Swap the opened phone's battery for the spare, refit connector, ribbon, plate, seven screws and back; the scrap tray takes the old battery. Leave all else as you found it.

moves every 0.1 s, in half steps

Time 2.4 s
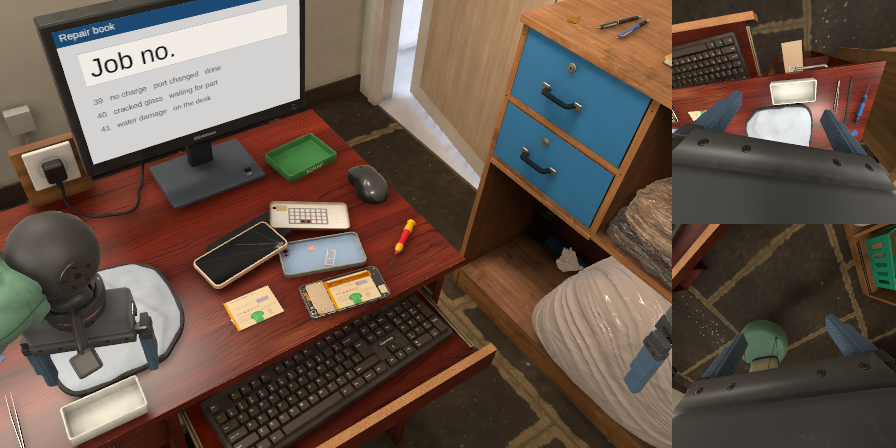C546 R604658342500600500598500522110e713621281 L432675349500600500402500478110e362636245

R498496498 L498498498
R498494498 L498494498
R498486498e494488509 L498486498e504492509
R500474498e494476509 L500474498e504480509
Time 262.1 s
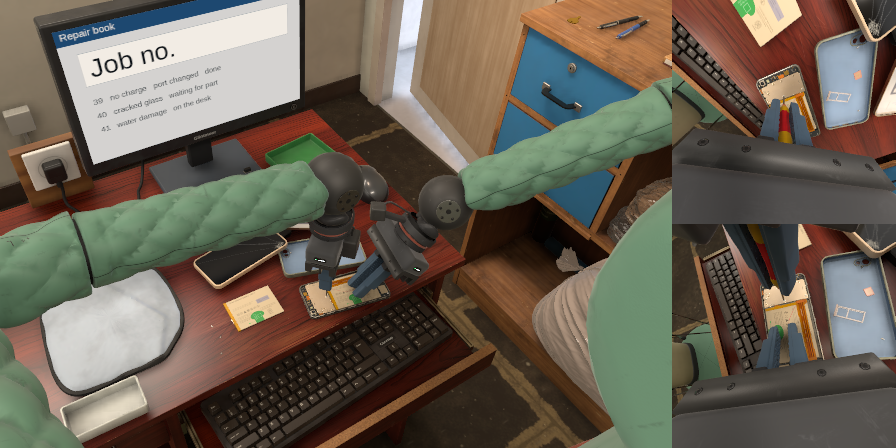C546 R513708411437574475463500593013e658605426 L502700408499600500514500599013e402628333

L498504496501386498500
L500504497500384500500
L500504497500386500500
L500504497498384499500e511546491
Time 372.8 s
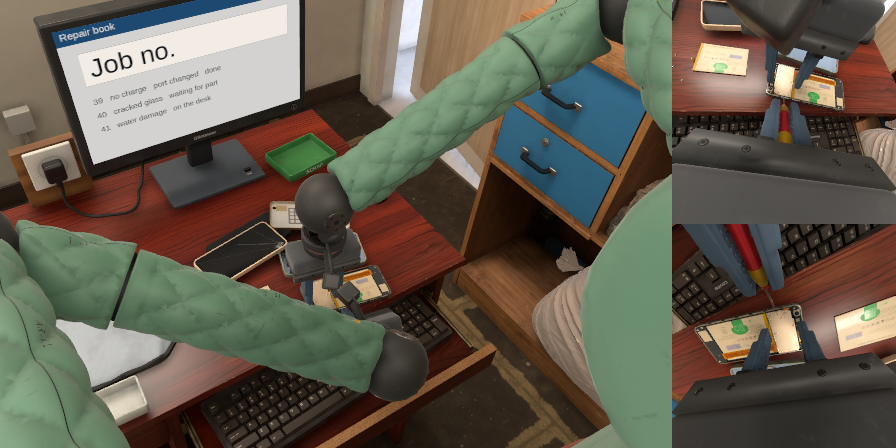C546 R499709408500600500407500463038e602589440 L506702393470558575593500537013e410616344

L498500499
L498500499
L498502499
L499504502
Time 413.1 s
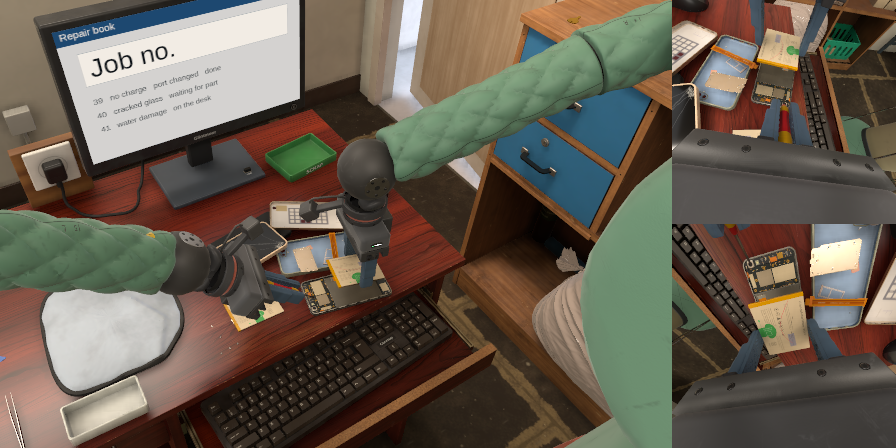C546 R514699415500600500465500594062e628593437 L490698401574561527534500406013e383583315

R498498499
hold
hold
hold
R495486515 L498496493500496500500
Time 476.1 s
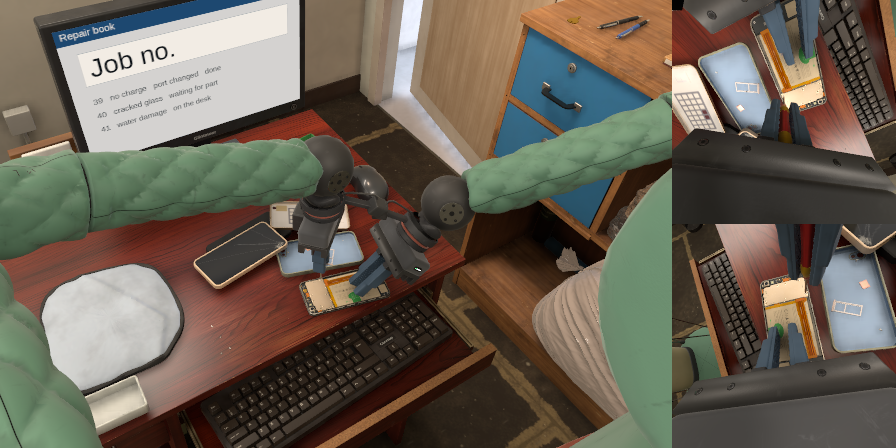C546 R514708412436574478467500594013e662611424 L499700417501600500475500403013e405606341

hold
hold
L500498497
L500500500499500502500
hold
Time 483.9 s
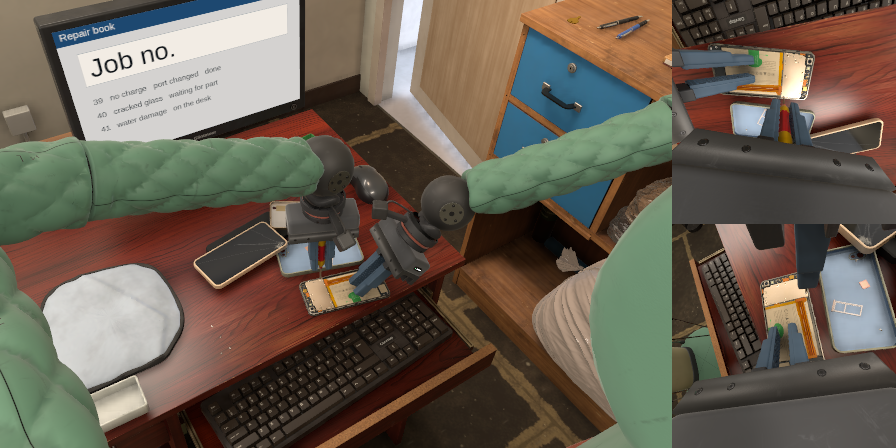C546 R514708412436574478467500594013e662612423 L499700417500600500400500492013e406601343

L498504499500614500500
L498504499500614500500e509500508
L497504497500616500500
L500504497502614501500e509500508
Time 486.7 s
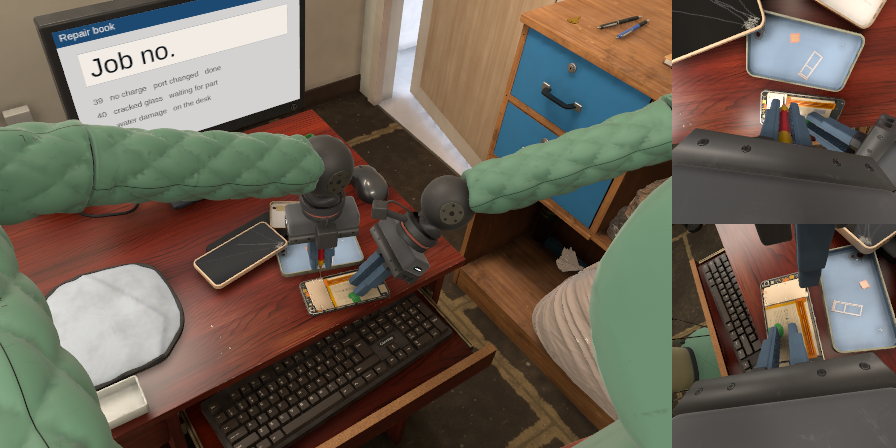C546 R514708412436574478467500594013e662612423 L499699417500600500595500533013e408595344

L500496497500388500500
L500498497500388500500e502514504
L500496497500386500500
L500496497500388500500e503508505
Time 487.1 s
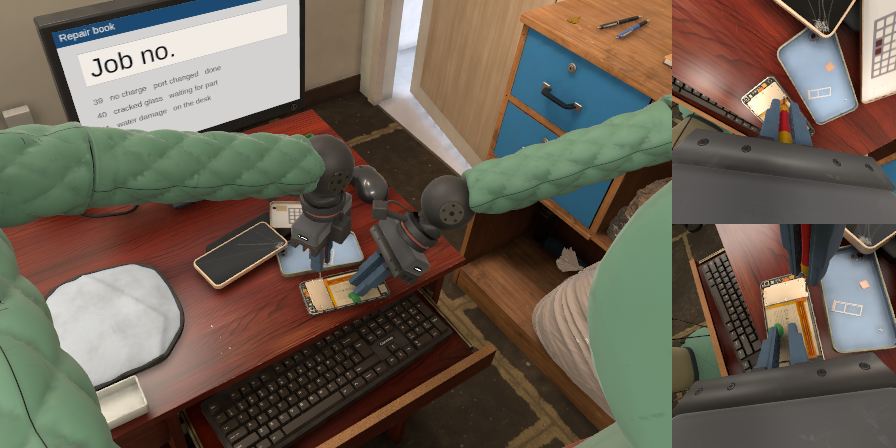C546 R514708412436574478467500594013e662612423 L499699417500600500540500592013e407596344

L498498496500388500500
L498498499500388500500e503514503
L500498497498386499500
L500496497500388500500e503512503
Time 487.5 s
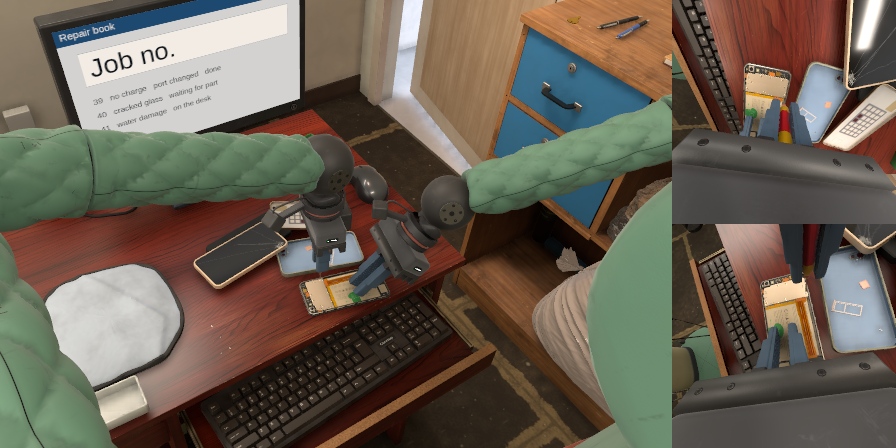C546 R514708412436574478467500594013e662612423 L499699417500600500470500596013e407597343

L500498497500386500500
L500498497500386500500e502510501
L500498497500390500500
L500496497500388500500e503514503
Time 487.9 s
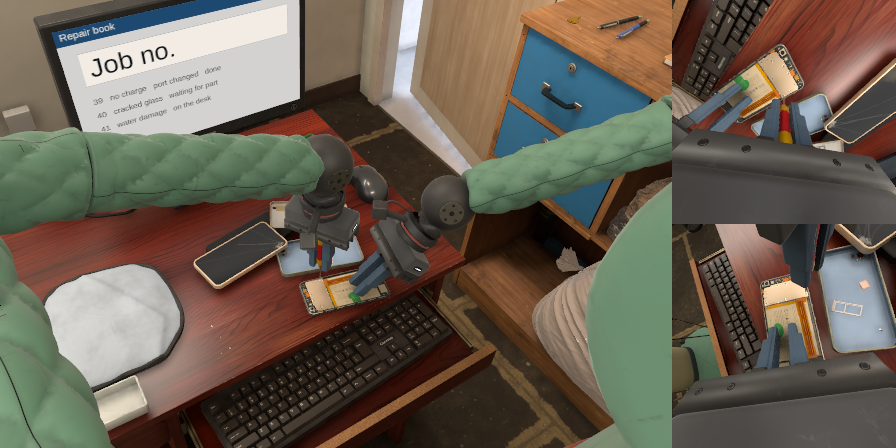C546 R514708412436574478467500594013e662612423 L499699417500600500406500534013e407598343

L500498497500388500500
L500498497500386500500e503516503
L500498497500388497500
L501496498500390497500e503516500
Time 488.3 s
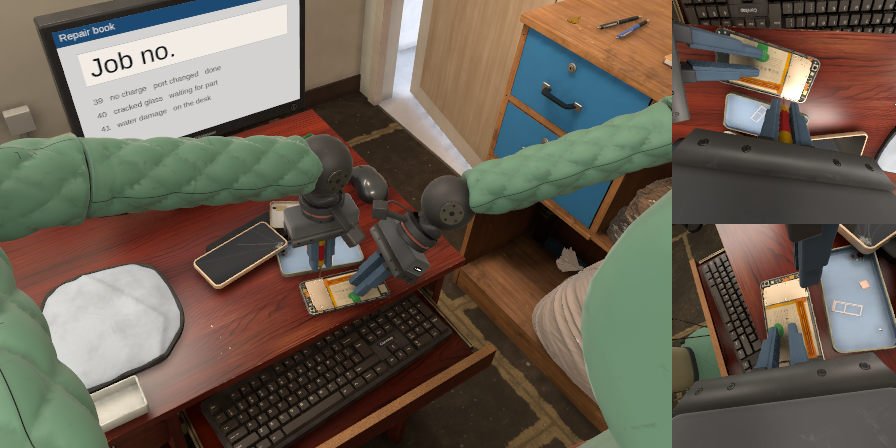C546 R514708412436574478467500594013e663613423 L498699417501600500411501454013e406600342

L500496497500388500500
L500498500500386500500e505512504
L500502497500392500500
L500496500500432500500
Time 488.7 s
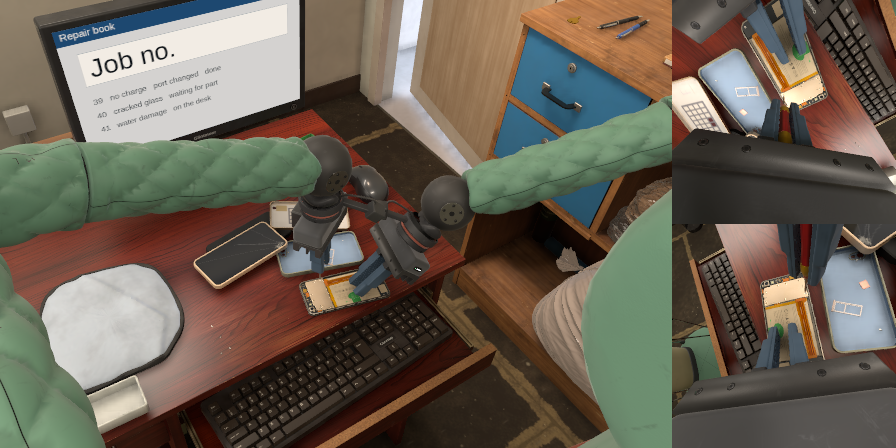C546 R514708412436574478467500594013e663613423 L499700417501600500462500407013e405602342

L500498500500470500500
L500502497
L500500497502500501500
L500500497500500503500
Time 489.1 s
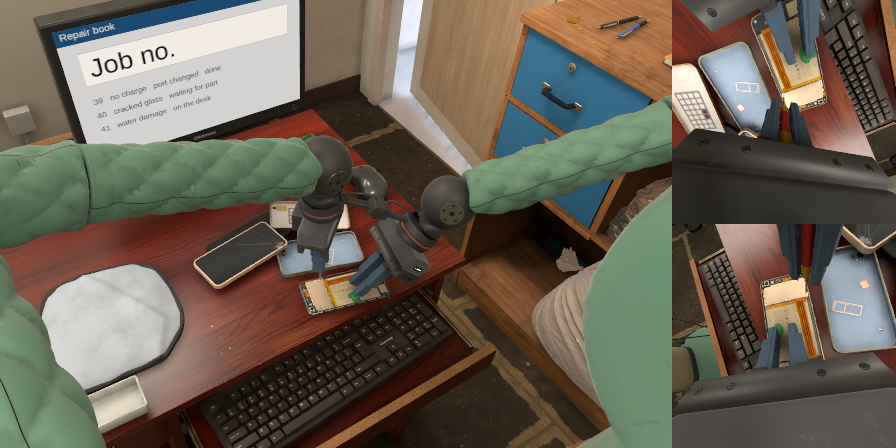C546 R514708412436574478467500594013e662612423 L499700417501600500475500403013e405602342

hold
hold
hold
hold
L500502497500546500500e506502505
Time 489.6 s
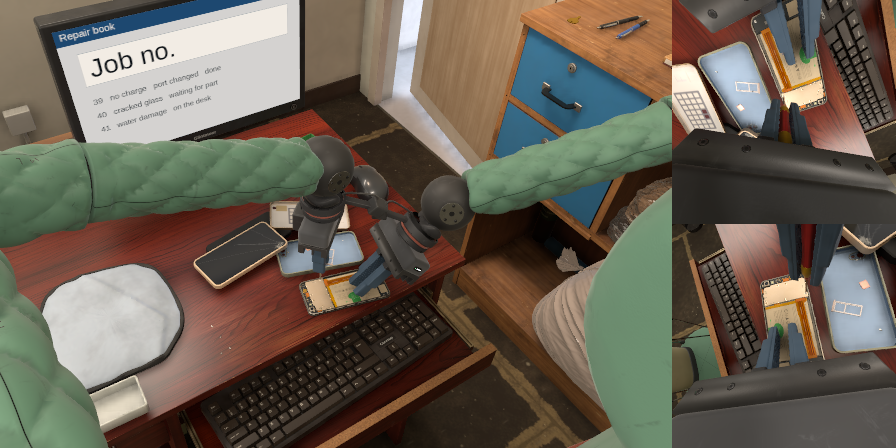C546 R514708412436574478467500594013e662612423 L499700417500600500475500403013e406602342

L498504496500592500500
L498504496500612500500e506500505
L498504496500614500500
L497504497500614500500e509498508
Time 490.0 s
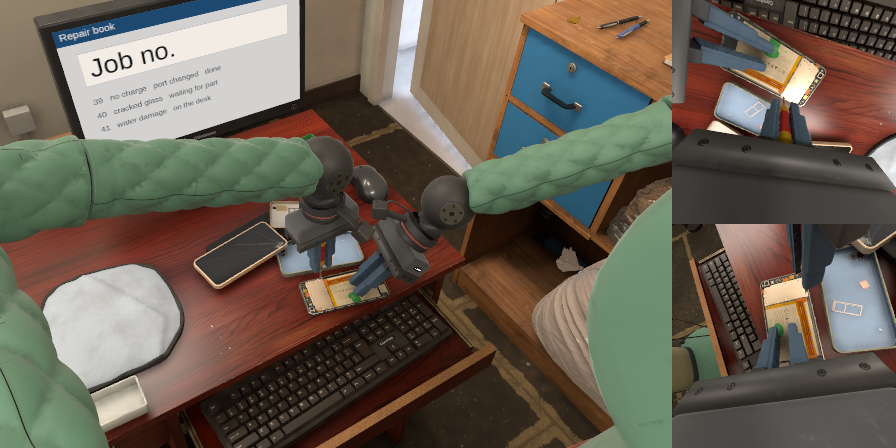C546 R514708412436574478467500594013e662612423 L499700417500600500418500443013e406601343

L497504497499616502500
L500504497499614502500e509500508
L498504496502612501500
L498504496500616500500e508500507
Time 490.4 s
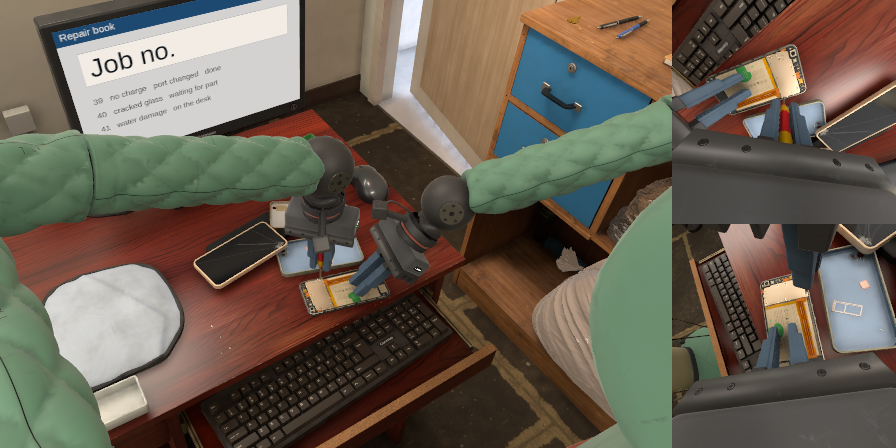C546 R514708412436574478467500594013e662612423 L499700417500600500406500533013e407599343

L497504497500614500500
L498504499499612502500e509500508
L497504497500616500500
L497504497500616500500e508502507
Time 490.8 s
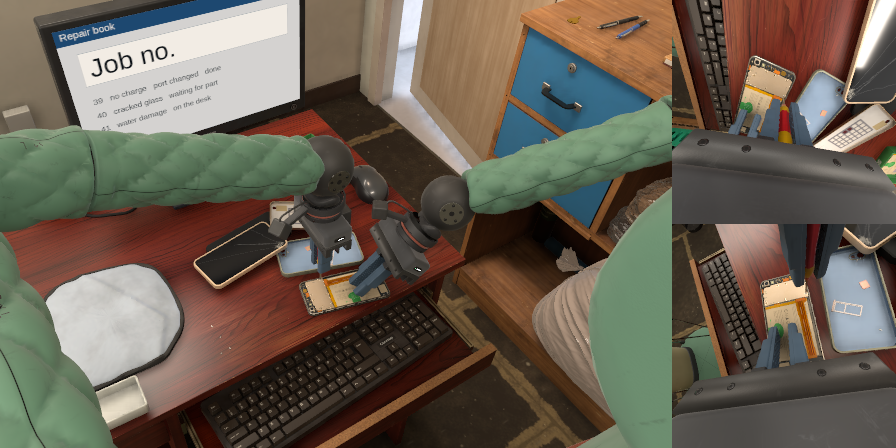C546 R514708412436574478467500594013e662612423 L499700417500600500460500592013e407597344

L497504497502612501500
L500504497502612501500e511502509
L498504499500612500500
L498504499500616500500e508504507
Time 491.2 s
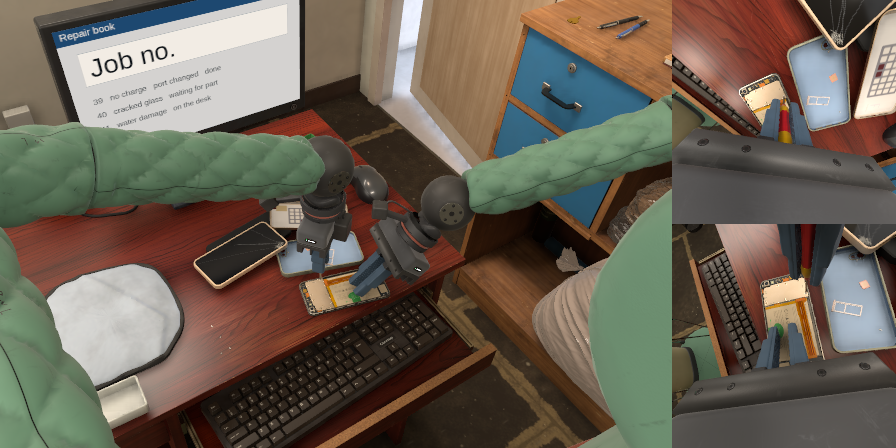C546 R514708412436574478467500594013e662612423 L499700417500600500529500596013e408596344

L497504497502616501500
L498504496502614501500e506506508
L500504497500612500500e508506507
L498504499500612500500
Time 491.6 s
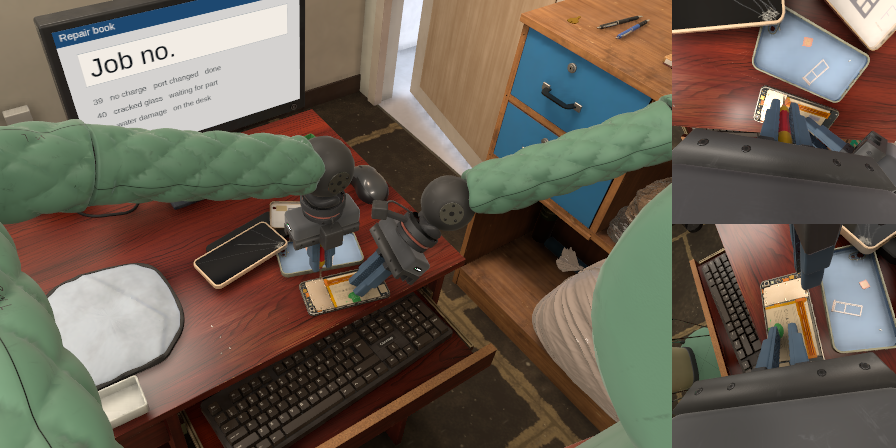C546 R514708412436574478467500594013e662612423 L499700417500600500594500534013e408594344

Re490506505 L500504497500616500500e508506507
L500504497500610500500
L500504497502574501500
L498504496501530498500
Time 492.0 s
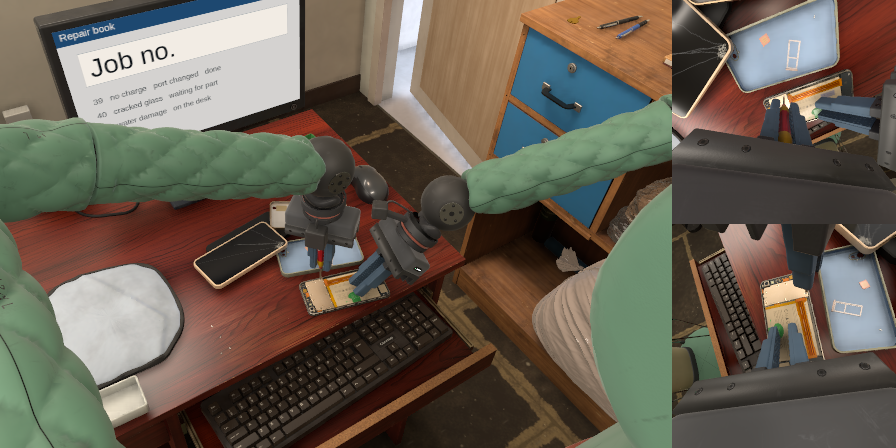C546 R514708412436574478467500594013e662612424 L499700417500600501596500473013e408594345

hold
hold
hold
L500498497
L498494499499492502500e508500507
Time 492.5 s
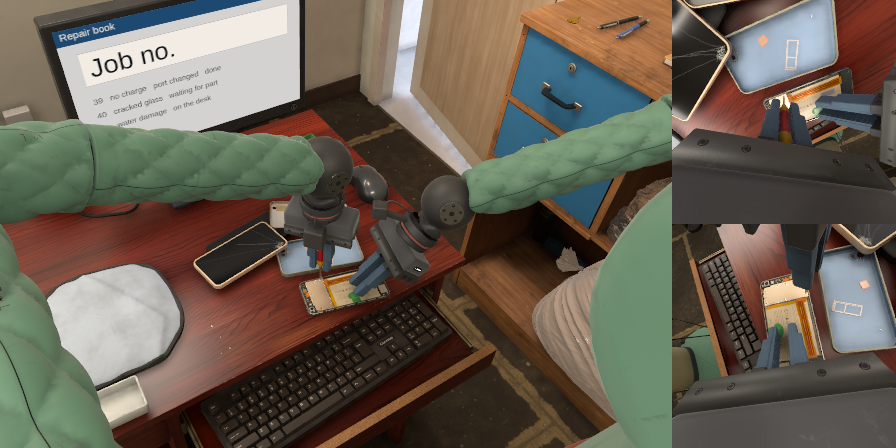C546 R514708412436574478467500594013e662612424 L499700417501600501596500472013e408594344

L498494499500454500500e506502505
L500494497500414500500
Re490508505 L498498496500394500500e505510504
L497496497500388500500
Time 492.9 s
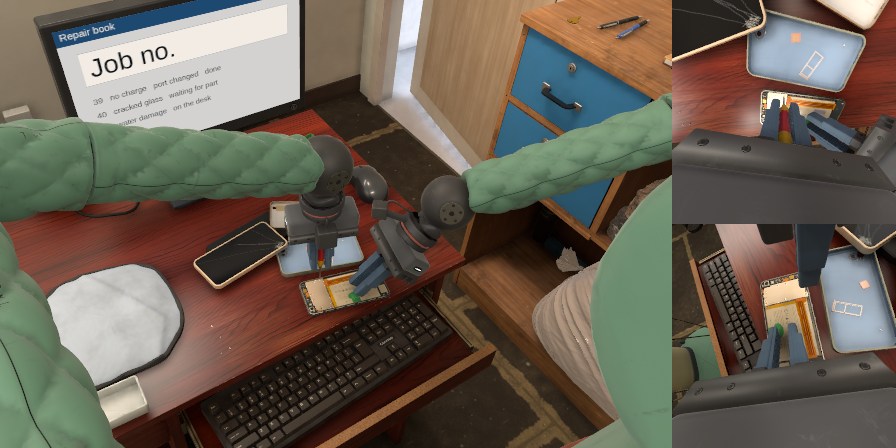C546 R514708412436574478467500594013e662611424 L498699417500600500594500533013e408594344

L500496497500390500500e503512503
L500498497500388500500e505512504
L500498497500386500500
L500498497500388500500e503514505
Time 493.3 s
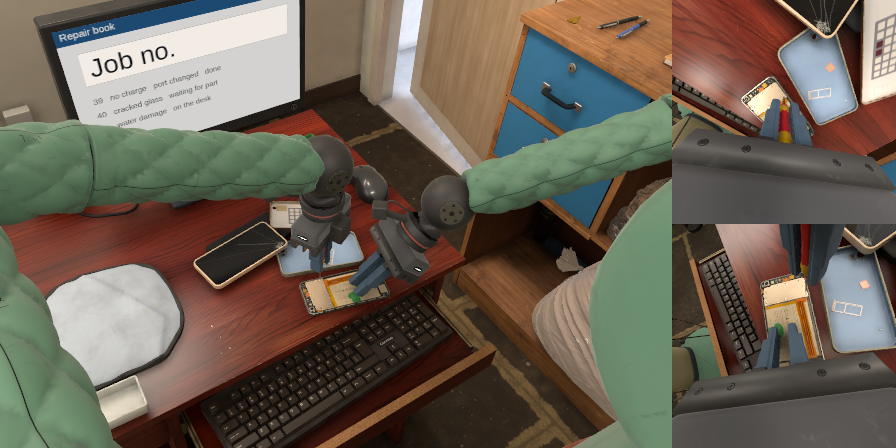C546 R514708412436574478467500594013e662611424 L498699417500600500539500592013e408595344

L500498497500390500500
L498496499500390500500e506512505
L498498496500388500500
L500496497500386500500e503512503
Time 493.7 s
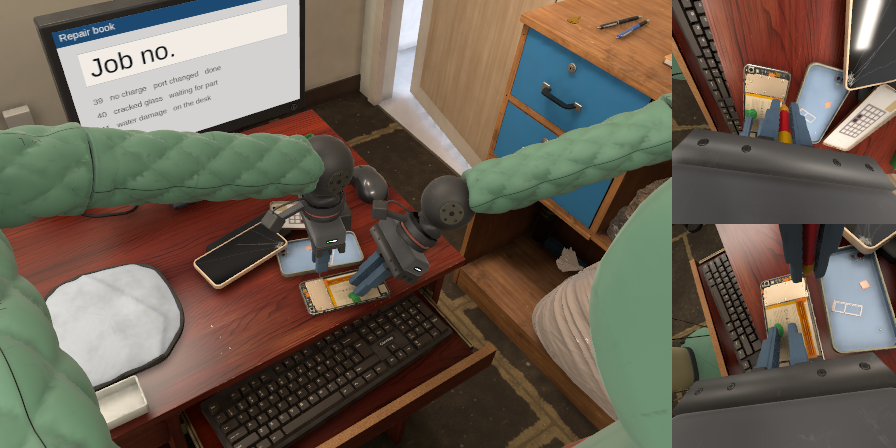C546 R514708412436574478467500594013e662611424 L498699417500600500461500592013e407596344

L500498497498386499500e505514504
L498496499498386499500
L500496497500388500500e505510504
L500498497500386500500
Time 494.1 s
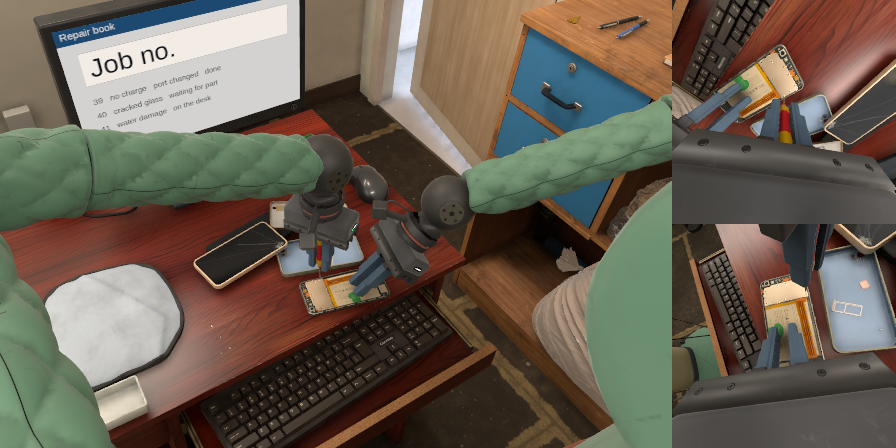C546 R514708412436574478467500594013e662612423 L498699417500600499405500533013e407597343

L501498498500390500500e505514504
L500498497500390500500
L500496497500388500500e502516501
L500498497500386500500e503514503
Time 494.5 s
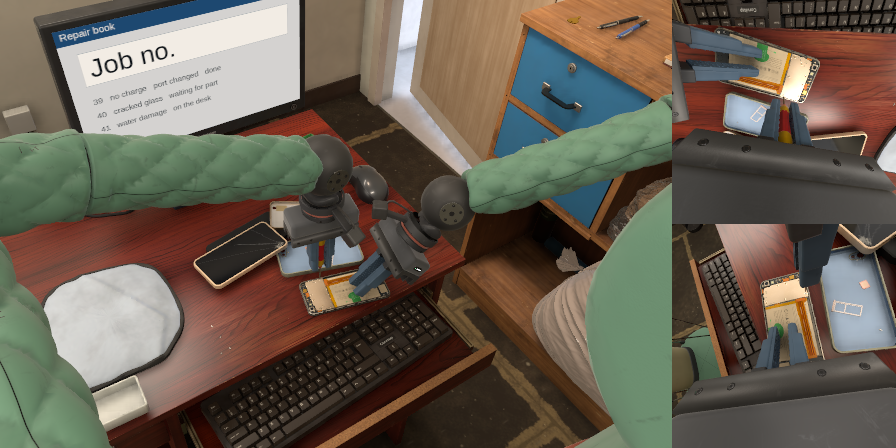C546 R514708412436574478467500594013e662612423 L498699417501600499407500462013e406598343

L501498498500388500500
L501496498500388500500e503516503
L500498497500394500500
L500498497500430500500
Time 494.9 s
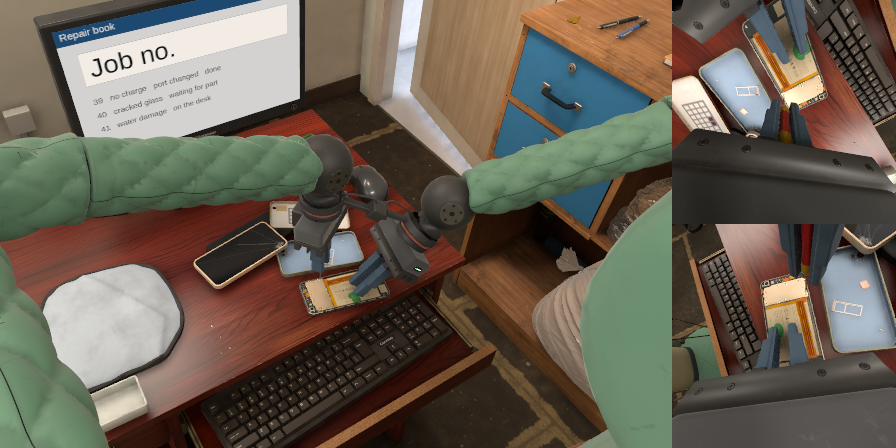C546 R514708412436574478467500594013e663612423 L499699417501600500470500405013e406600342

L500500497e503506503
L498500499
L500500497500500500500
L500500497
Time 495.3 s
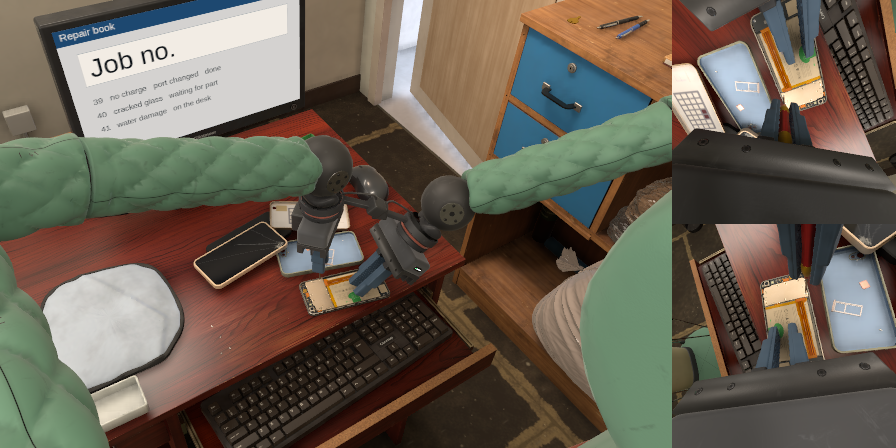C546 R514708412436574478467500594013e663613423 L499700417501600500475500403013e406600343

L500500497502500501500
hold
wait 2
L498498499
L498496499500500497500
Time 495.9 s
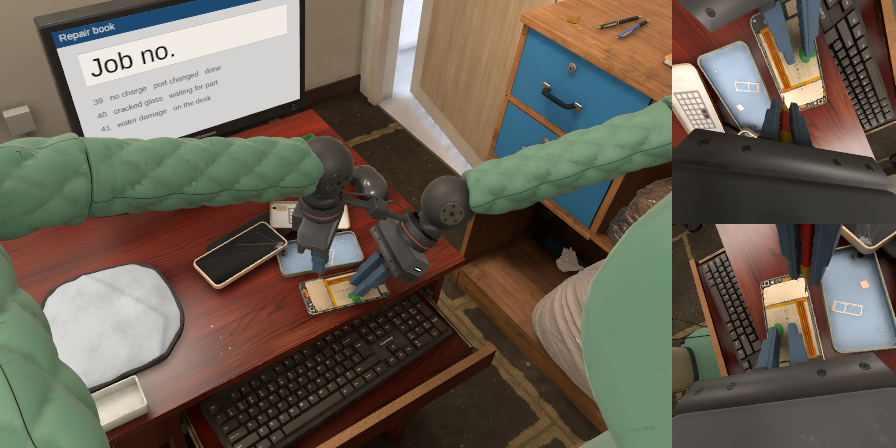C546 R514708412436574478467500594013e662613423 L499700417500600500475500403013e406600343

hold
L501498498500500500500
hold
hold
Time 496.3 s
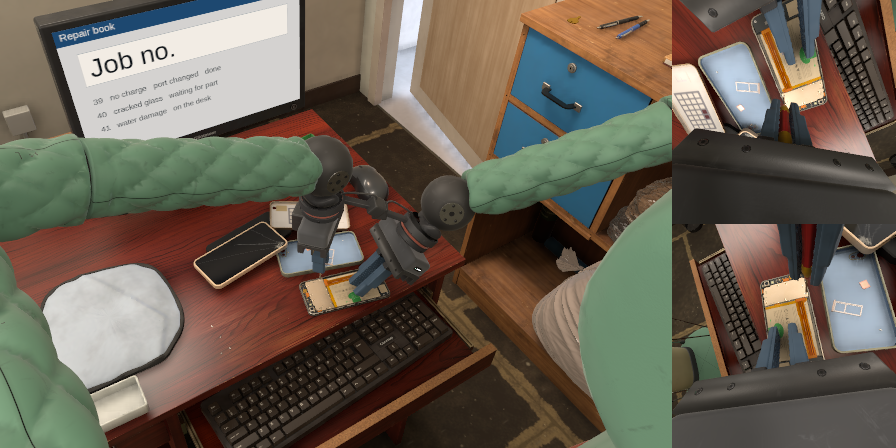C546 R514708412436574478467500594013e663613423 L499700417501600500475500403013e406600343

L500500497
L500500497500500503500
hold
L498500499500500500500
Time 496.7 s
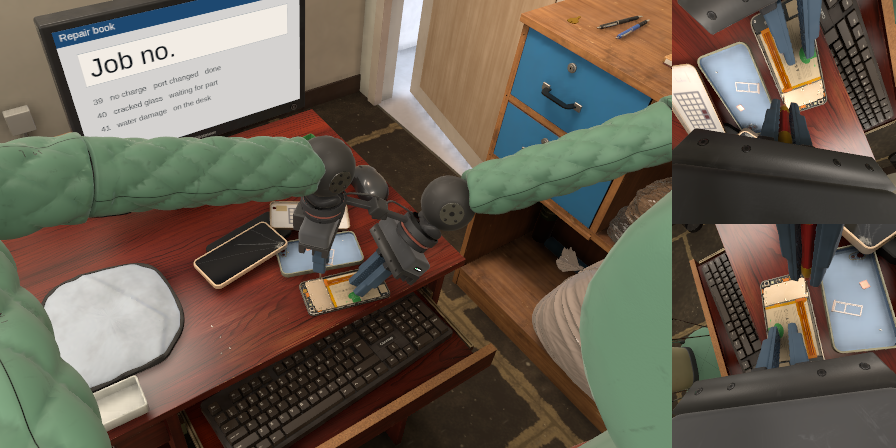C546 R514708412436574478467500594013e662613423 L499700417499600500475500403013e407600343

hold
hold
hold
hold
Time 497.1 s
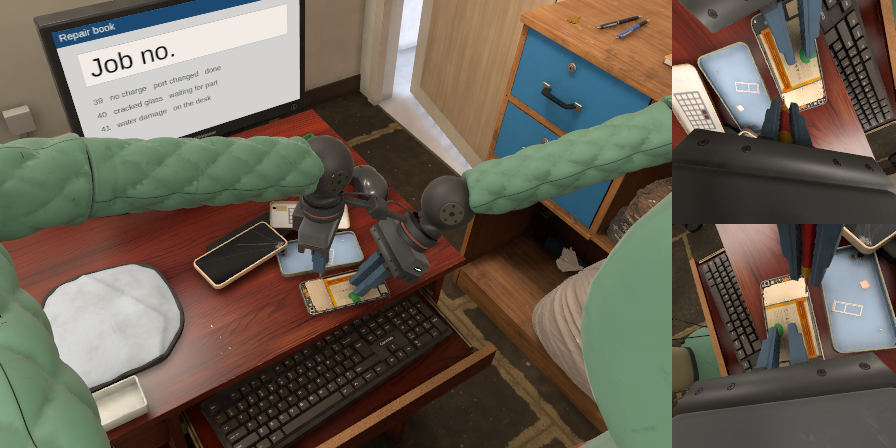C546 R514708412436574478467500594013e662613423 L499700417500600500475500403013e406600343

L500502497500544500500
L500504497500590500500e509504508
L500504497500612500500
L500504497500614500500e506502505
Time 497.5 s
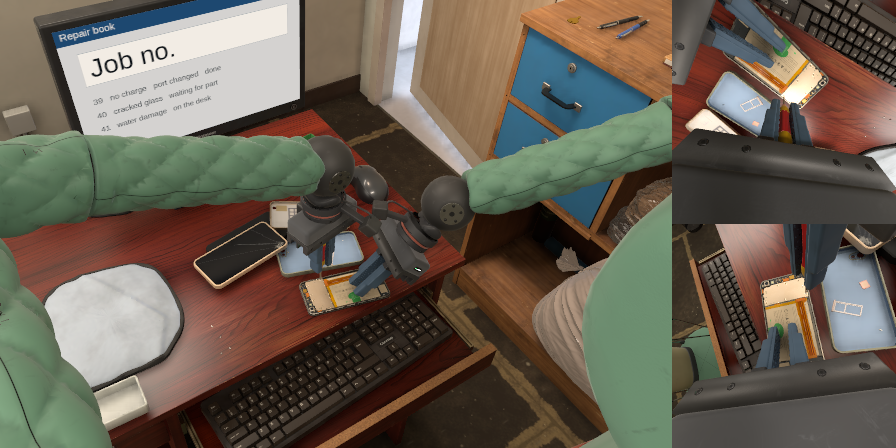C546 R514708412436574478467500594013e662612423 L499700417500600499423499436013e407599343

L497504497501612498500
L497504497500612500500e506504505
L497504497500616500500
L498504499500616500500e511500509
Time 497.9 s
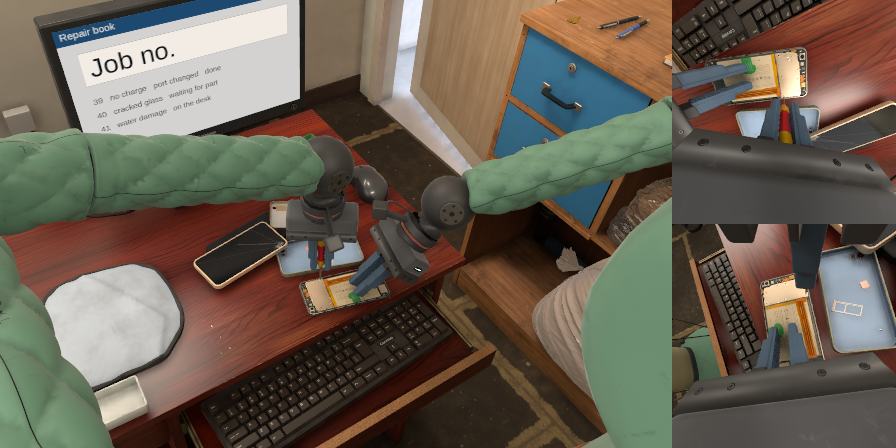C546 R514708412436574478467500594013e663613423 L499700417500600500401500513013e407598343

L498504499500614500500
L498504499502614501500e511502509
L498504499502612501500
L498504499500614500500e506506508
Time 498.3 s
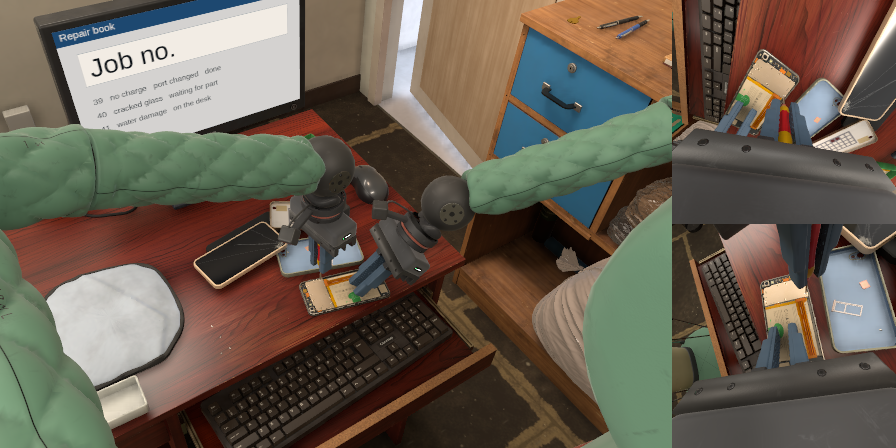C546 R514708412436574478467500594013e662613423 L499700417500600500433500575013e408597344

L498504499500614500500
L498504499500614500500e508506507
L498504499502614501500e506504505
L498504499503614500500e505504504
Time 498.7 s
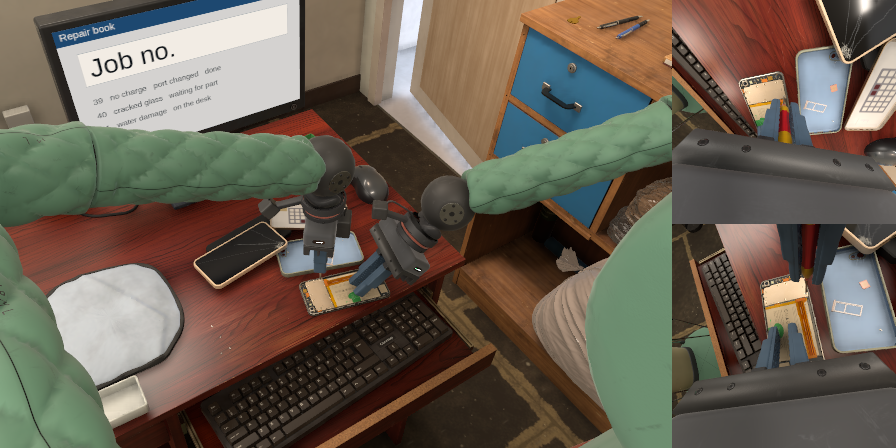C546 R514708412436574478467500594013e662612423 L499700417499600500509500600013e408596344

L498504499501616498500
Re490506505 L498504499500614500500e508504507
L498504499502616501500
L500504497502616501500e506506505
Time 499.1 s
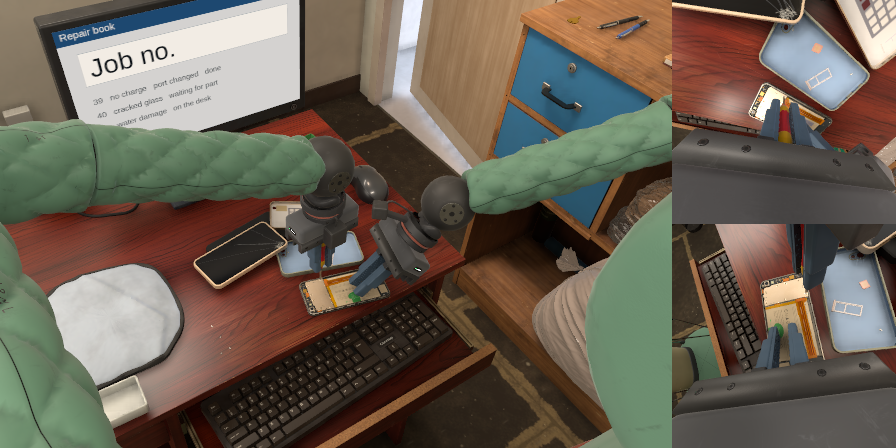C546 R514708412436574478467500594013e662612423 L499700417500600500580500560013e408595344

Re489504506 L498504499500612500500e506506505
L498504499500612500500
L498504499500610500500e505510504
L500504497503572500500
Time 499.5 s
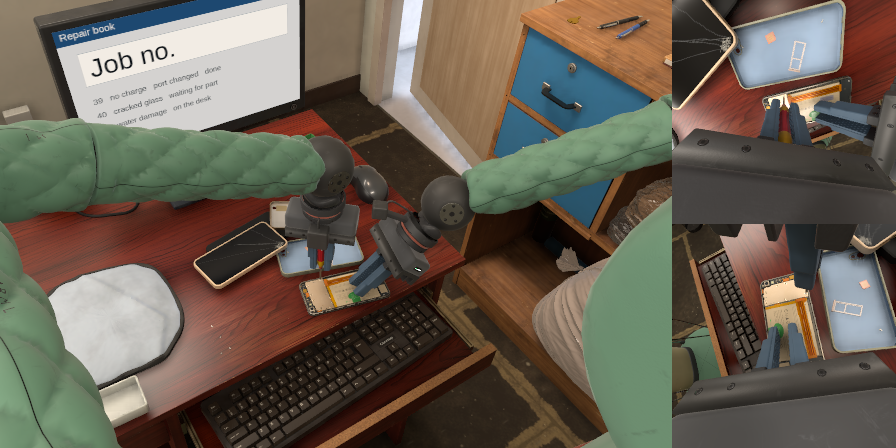C546 R514708412436574478467500594013e662612424 L499700417500600500597500477013e408594344

L500504497502530501500
hold
L498504499
hold
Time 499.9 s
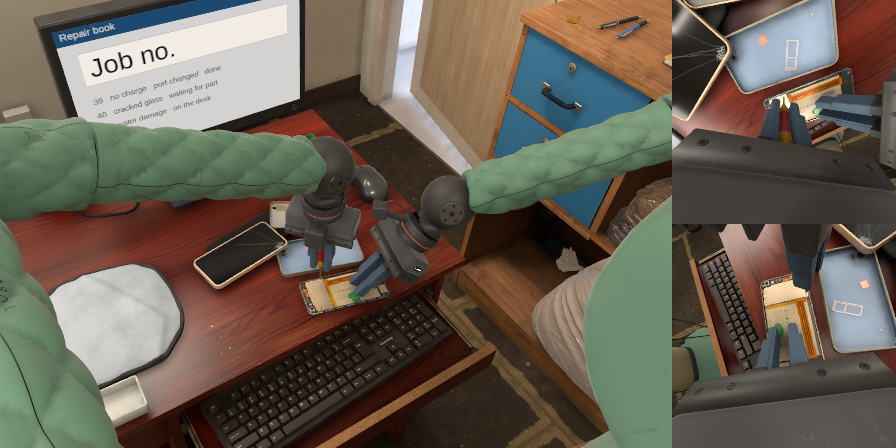C546 R514708412436574478467500594013e662612424 L499700417500600500596500471013e409594345

hold
L498500499501500498500
L498494499501492498500
L498494499500454500500e505502504
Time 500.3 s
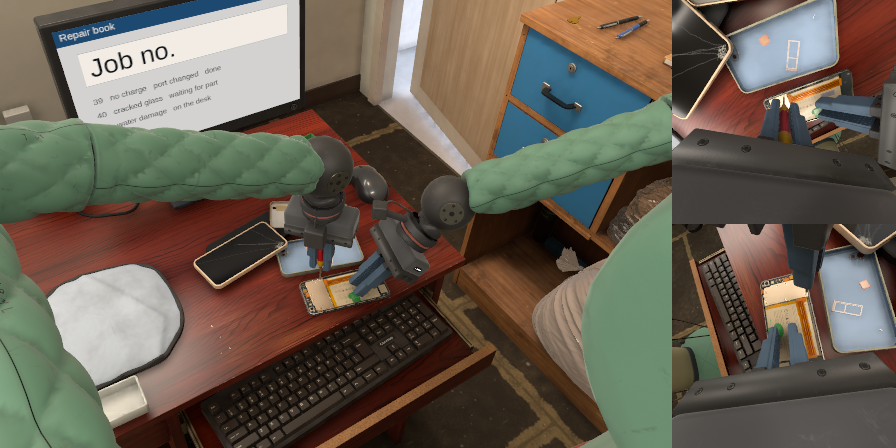C546 R514708412436574478467500594013e662612424 L499700417500600500597500477013e408594344

L500494497500414500500
L500496497500392500500e506506505
L498496496500388500500
L498496499500386500500e506506505
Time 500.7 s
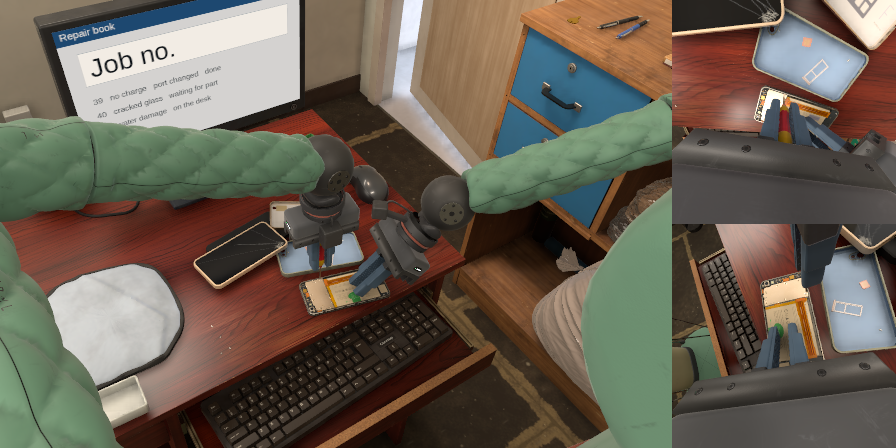C546 R514708412436574478467500594013e662612424 L498699417500600500586500551013e408594344

L500498497500388500500
L500498497500388500500
L498498496500390500500e503514503
L498498496500386500500
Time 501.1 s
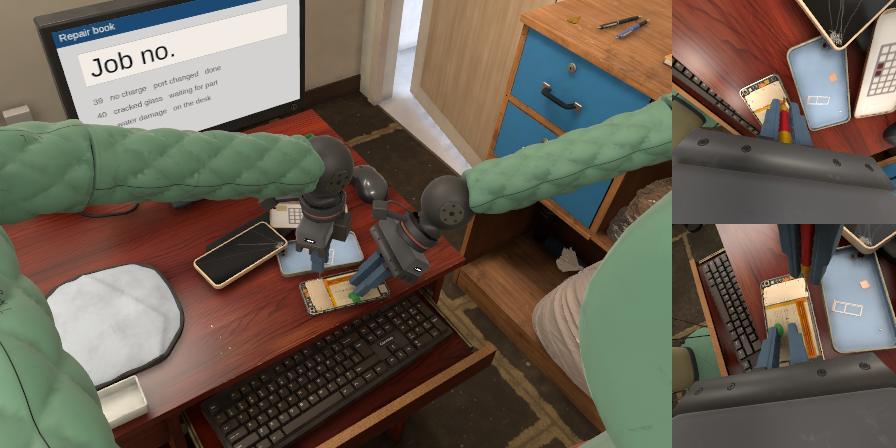C546 R514708412436574478467500594013e662612424 L498699417500600500521500598013e408595344

L500496497500388500500e508508507
L500496497500388500500
L498496499500386500500e505510504
L500500497500386500500
